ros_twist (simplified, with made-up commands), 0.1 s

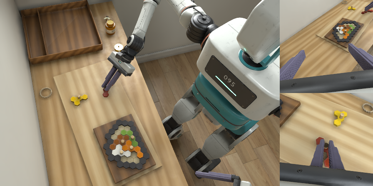R 402 -399 43, 68 7 -73, 10 -99 0, 13. L 449 208 239, 45 -66 -60, -84 -54 -4, 128. Base. Camera 714 142 1083, -36 -35 -87, -79 60 8

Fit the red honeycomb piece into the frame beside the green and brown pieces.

right_twist: {linear: {x: -0.009, y: 0.004, z: 0.109}, angular: {x: 0.00, y: 0.00, z: 0.00}}
right_gripper: {position: 0.000}
left_twist: {linear: {x: 0.000, y: 0.000, z: 0.000}, angular: {x: 0.00, y: 0.00, z: 0.00}}
left_gripper: {position: 0.128}
cmd_vel: {linear: {x: 0.000, y: 0.000}, angular: {z: 0.00}}
